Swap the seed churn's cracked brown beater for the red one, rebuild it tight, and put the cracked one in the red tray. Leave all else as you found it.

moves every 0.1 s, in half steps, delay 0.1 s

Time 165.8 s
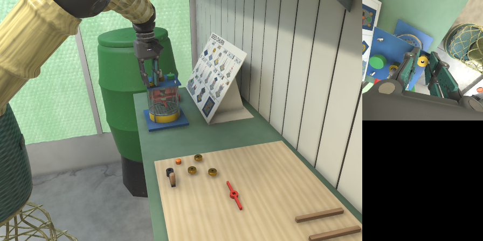C528 R468593499500600500413500451022e459506382

R500500500500388500500e539554489
R500500500500388500500e535554491
R500500500500388500500e533552491
R500500500500390500500
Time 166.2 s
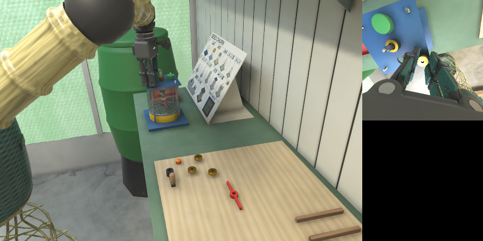C528 R468593499500600500477500403022e467518380

R500500500500392500500e526546496
R500500500500392500500
R500500500500392500500e524546496
R500500500500394500500e524548496
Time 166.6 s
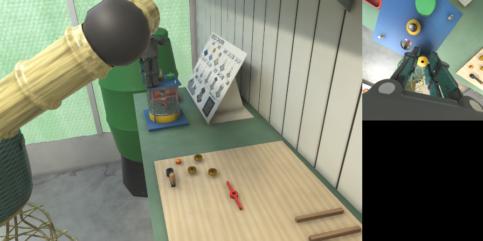C528 R467593499500600500555500417022e472527379

R502500499500394500500
R501500497500394500500e518542498
R501500497500394500500
R501500497500392500500e515538501
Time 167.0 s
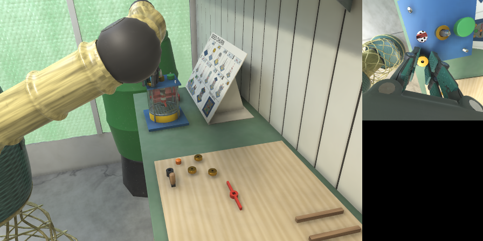C528 R467593499500600500598500481022e476536379

R502500499500392500500e514536504
R502500499500394500500e513536502
R502500499500394500500e512536504
R502500499500394500500e511534503
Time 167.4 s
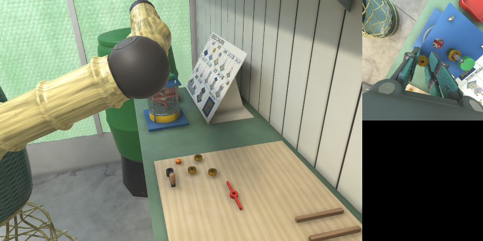C528 R467592499500600500582500557022e479544379

R502500499500394500500e510532505
R502502499499392498500e510532505
R502502499501392497500
R502502499500394500500e508528504
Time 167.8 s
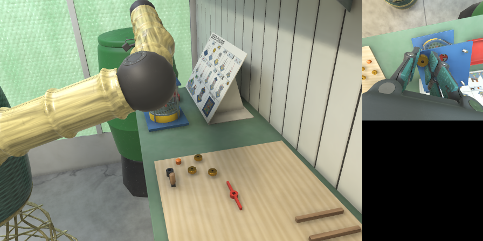C528 R467592499500600500516500599022e482551380

R502502499500394500500e508534506
R502502499500392500500e508532504
R502502499500392500500e506528506
R502502499500402500510
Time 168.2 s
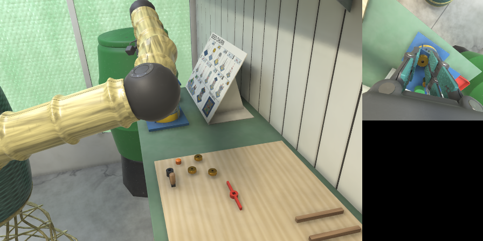C528 R467592499500600500441500580022e483557382

R502502499500438500500e504516499
hold
hold
R498498501500508500500
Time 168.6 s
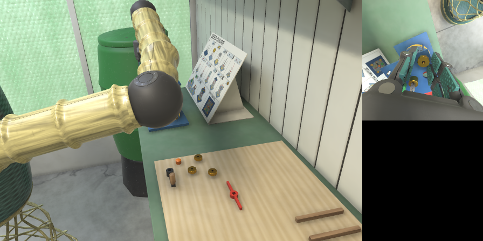C528 R468593499500600500410500544032e484561382

R498498501500544500500e498490494
R500500500500584500500e496482495
R500500500500602500500e494472494
R500498500500606500500e494472494
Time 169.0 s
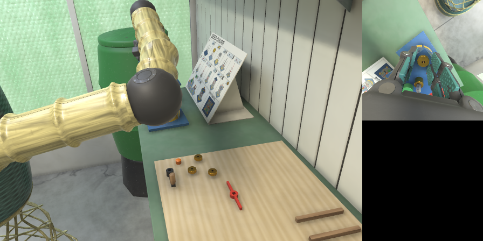C528 R468593499500600500436500577032e483557381

R498498501500606500500e494474494
R498500501500606500500e492472496
R498500501500606500500e492470494
R500498500500606500500e492470494
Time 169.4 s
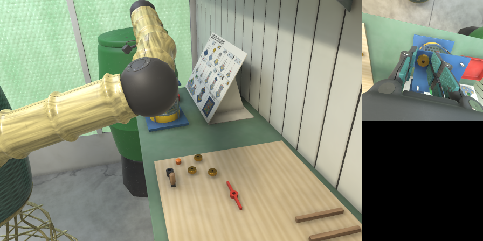C528 R468593499500600500500500600032e482552380

R500498500500606500500e491470492
R501500502500606500500e489468499
R498500501500606500500e489468497
R498498501500606500500e488466496
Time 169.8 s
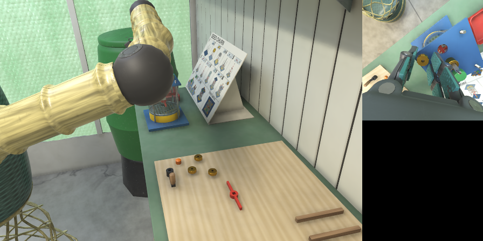C528 R468593499500600500578500563032e479544379

R500498500500608500500e486462496
R501498502500608500500e486464496
R498500501501606502500
R500500500500606500500e484464497
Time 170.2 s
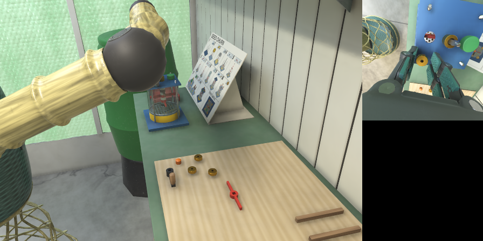C528 R468593499500600500600500498032e477538379

R500498500500606500500
R498498501500606500500e483462499
R498498501500606500500e483462499
R500500500500606500500e481462500
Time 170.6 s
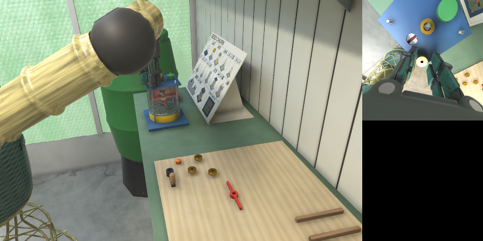C528 R467593499500600500561500421032e472528379

R500500500500606500500
R500498500500608500500e473456502
R498496501500610500500e473456502
R498498501500612500500e470454506
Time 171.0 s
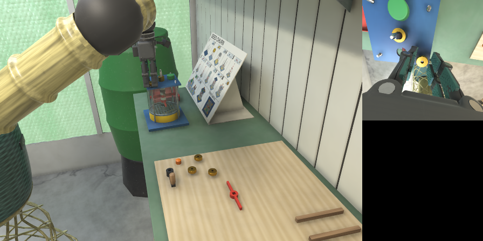C528 R468593499500600499496500400032e468520379

R500498500500604500485
R500500500502564499500e480472502
R500498500502524499500
R500500500
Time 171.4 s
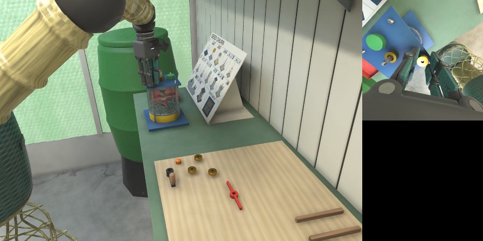C528 R467592499500600500433500426023e462511381

R500500500500492500500
R500500500500452500500e518524496
R500500500500412500490e530542494
R500500500500394500500e534550493
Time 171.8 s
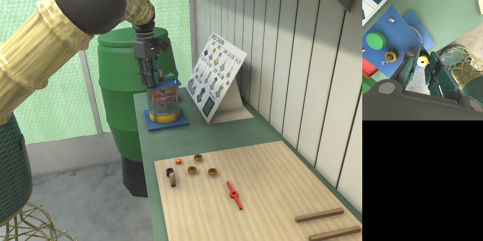C528 R467592499500600500442500418022e464513380

R500500500500390500500e532552494
R500500500500388500500e528550495
R500500500500388500500e527548498
R500500500500390500500e525546498
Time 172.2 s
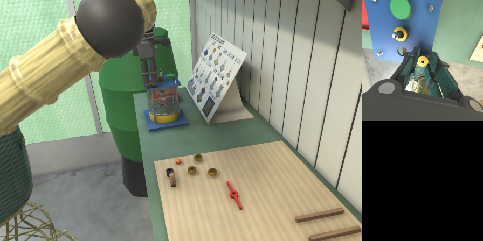C528 R467592499500600500519500402022e470523379

R500500500500392500500e523544499
R500500500500392500500e521542499
R502500499500394500500e519540500
R502500499500396500500e515536501
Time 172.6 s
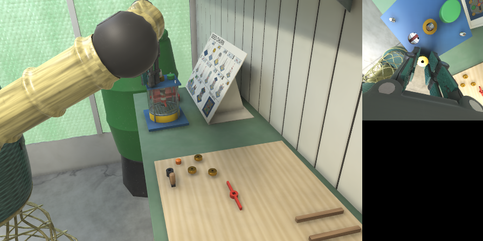C528 R467592499500600500589500455022e476535379

R502500499499396498500e515538501
R501500497499396498500
R501502497500396500500e513534502
R502502499500396500500e513538502
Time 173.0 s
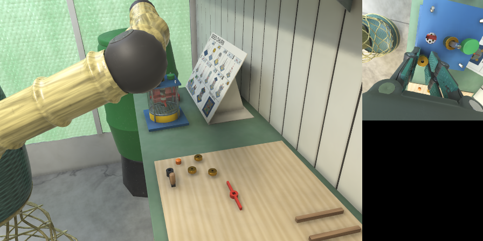C528 R467592499500600500595500531022e479542379

R502502499500394500500e512536504
R502502499502394499500e510532505
R502502499502396499500e511532501
R502502499500396500500e509532503
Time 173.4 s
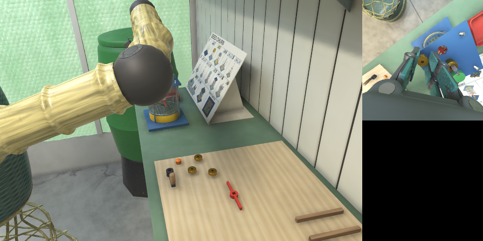C528 R467592499500600500554500584022e481548380

R502502499499396498500e508530506
R502500499502396499500e508530504
R502500499502394499500e508528504
R502498499502394499500e506524504
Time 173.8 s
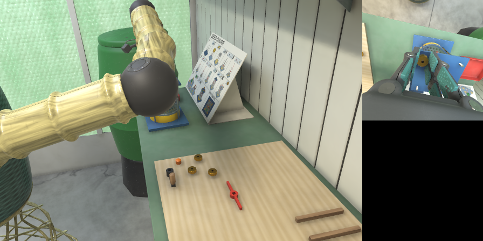C528 R467592499500600500480500598022e482554381

R502496499500394500500e506524504
R502496499499406498500
R502500499499446498500e503512501
R502500499500482500500
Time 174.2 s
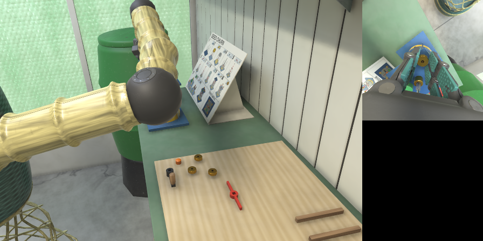C528 R467592499500600500418500557022e484559382

hold
hold
R500480500e492466496
R501458497499502498500e484432490
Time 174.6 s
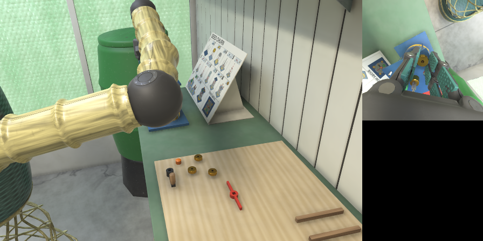C528 R467592499499600500413499550022e484560382

R504440488499508498500e475408477
R508440472500516500500e476420466
R519458443502540499500e483452436
R533484415500564500500e489480411
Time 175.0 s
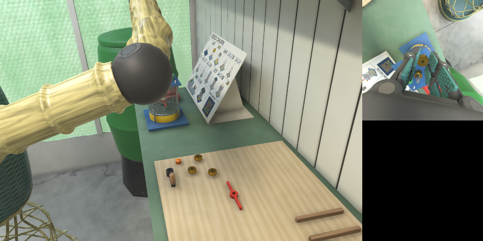C528 R468581496500600500416500555022e480545378

R539504396501580502500e488492394
R538516393501586502500e486500387
R537530395498588501500e483506392
R538542397498586501500e481510397
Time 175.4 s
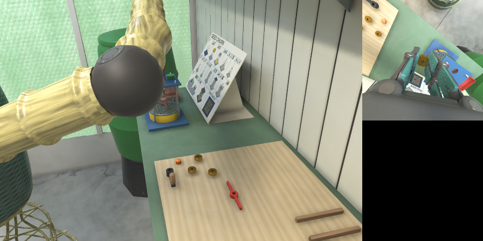C528 R477582473500600501465499594022e476543350

R538550399498586501500e477516400
R537554401498588501500e477522404
R535554402498588501500e474524408
R535554402500586500500e470524409
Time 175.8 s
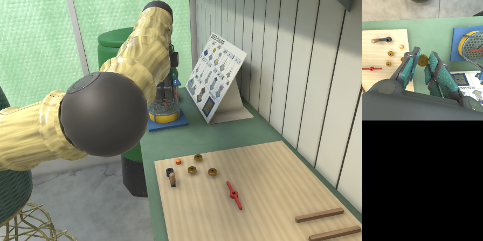C528 R484591453500600500521500598022e472546334

R535554402500586500500e467526412
R535554402498588501500e466530416
R538554403498588501500e463530420
R536554404498586501500e462532422
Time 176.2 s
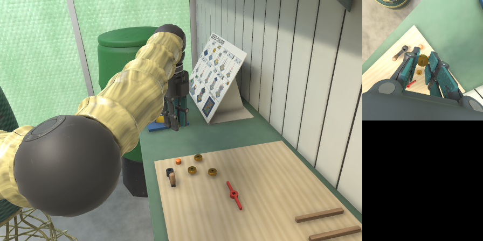C528 R493605429499600500582500558022e463554310

R535554402499586498500e458532425
R534558406499586498500e458530432
R527570428498582501500e470534449
R518578452498574501500e484532470
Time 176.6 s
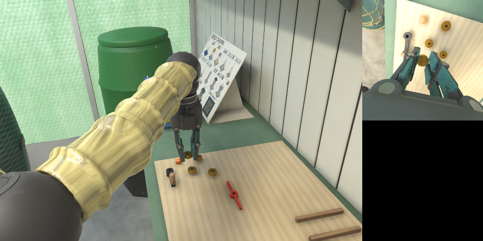C528 R499616411500600501600500505022e456559298

R508572479498558501500e492522484
R500554494500542500500e501518497
R498532501499524498500
R499518503
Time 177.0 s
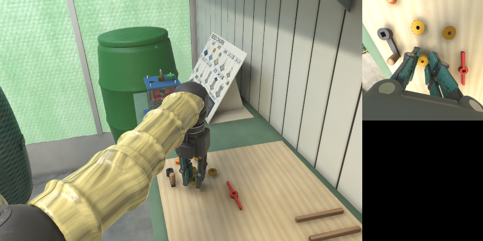C528 R502631404499600500592501461022e454564294

R499508503
R500502500500500500500
R500502500
hold
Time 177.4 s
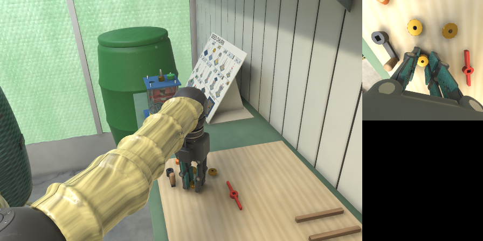C528 R502633404500600500590500457022e454565294

R500500500
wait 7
R500500500500500500513
hold
hold
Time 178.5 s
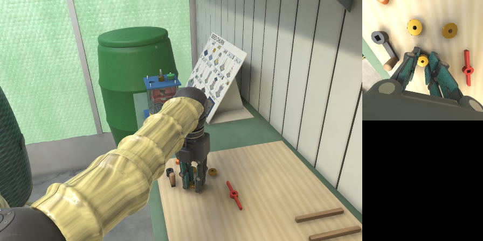C528 R502633404500600500591500457027e454565294

R499498503
hold
R498488501500502500500
R500472500500506500500
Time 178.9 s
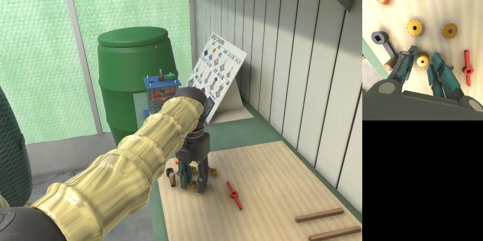C528 R502633404500600500590500457035e454565294

R499444509500512500500
R496420525500516500500e506468517
R491414549500520500500e518462536
R486426578500520500500e532454559
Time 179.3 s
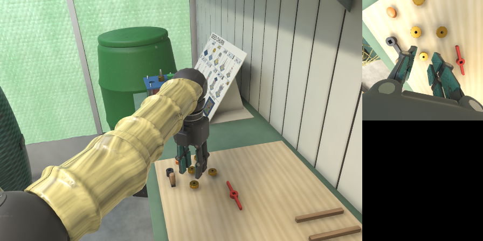C528 R501620407500600500586500449035e454560295

R486438597498522501500e542452577
R484442604500522500500e541452585
R484444604500522500500e535448585
R483444602500522500500e531450589
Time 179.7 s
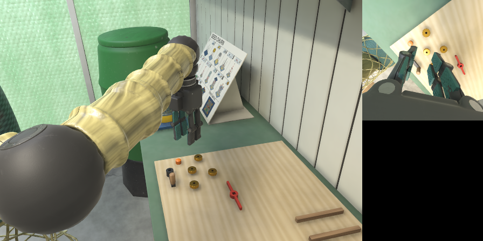C528 R498606428500600500576500435035e462550310

R484444604500522500500e528452590
R484444604502522499500e524454591
R483444602502522499500e517454591
R483444602500522500500e514454594
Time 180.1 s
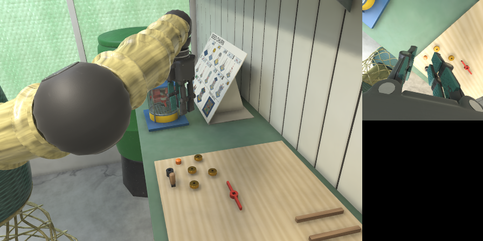C528 R495594450500600500564500424035e468540330

R482446605500522500500e511458596
R483448607502522499500e505458597
R483458607502522499500e502462601
R481468609502522499500e501468605
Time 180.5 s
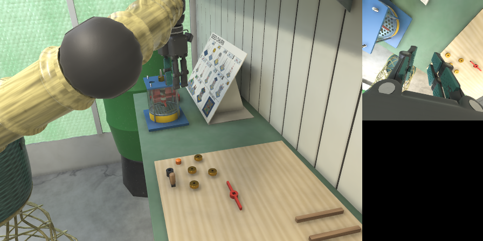C528 R492583473500600500551500414035e471530352

R481480614500522500500e500476608
R481490616500522500500e497482611
R483496615502520499500e493486608
R483500609502520499500e490490602
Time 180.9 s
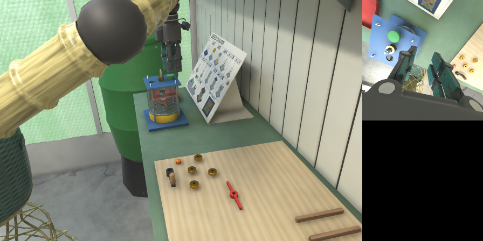C528 R488579497500600499536499407035e471524375

R487508589502518499500e492498585
R491520562502514499500e495506556
R496524533502508499500e499508530
R499520511502504499500e503508509
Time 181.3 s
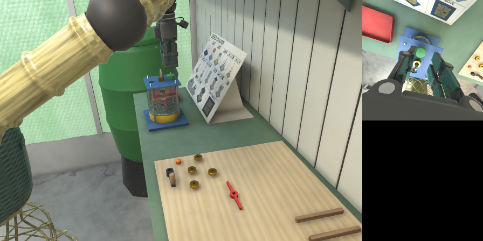C528 R486581514500600499525500403035e469523394

R498510501
hold
R500500500
hold
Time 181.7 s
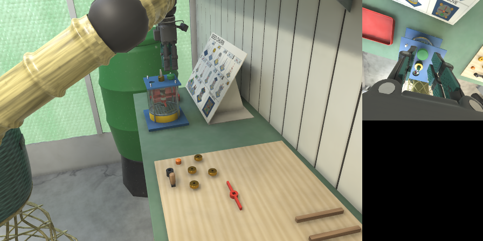C528 R485584515500600500523500403035e469524395

hold
R500508500
R500522500500502500500
R500534500
R498536501e509516501
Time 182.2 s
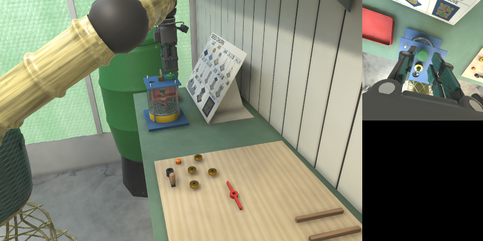C528 R485586515500600500523500403035e470525395

R498530501e509516501
R500520500
R500510500
hold
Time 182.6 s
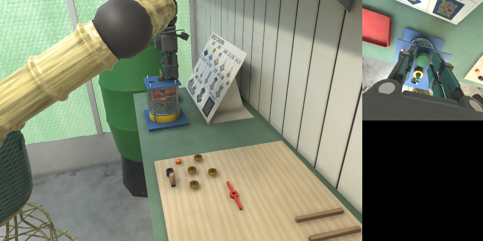C528 R486592515500600500523500403035e471528395

hold
R500500500499500498465
hold
R498500501500500500500
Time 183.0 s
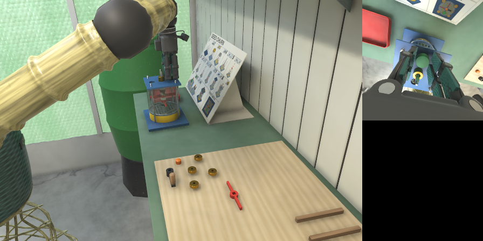C528 R486593515500600500523500403027e471528395

hold
hold
R500498500
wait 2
R500496500
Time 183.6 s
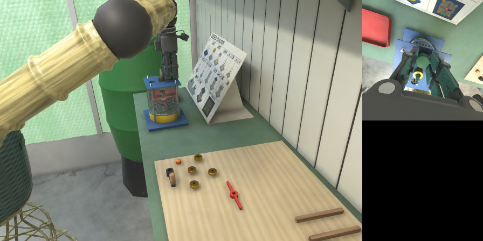C528 R485592515500600500523500403027e471527395

R500482500
R498462501
R494442500e489480499
R487434498e487476498
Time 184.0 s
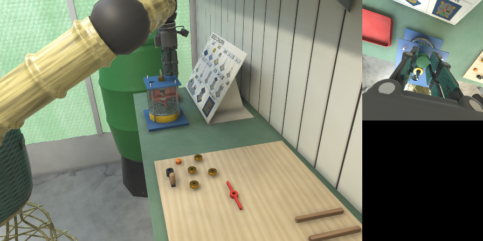C528 R485587515500600500523500403027e470525395

R463450491e486474490
R438474485e487476481
R424496481e491480478
R429510481e496486480
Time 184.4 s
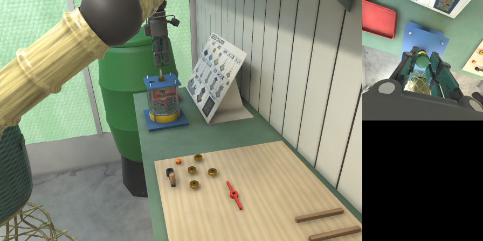C528 R476578513501600500523500403027e467520393

R452536488e504502488
R478558497e512518498
R496560499e513524502
R500548500e511520501
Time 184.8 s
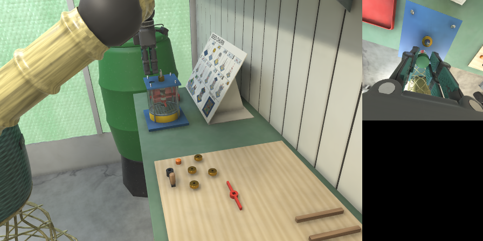C528 R467587511500600500523500403027e467520390

R497530499
R498518501
R500514500
R500514500
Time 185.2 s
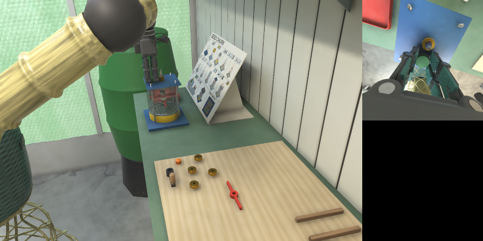C528 R467593511500600500523500403027e469523391

R500514500
R500518500
R500524500
R500530500
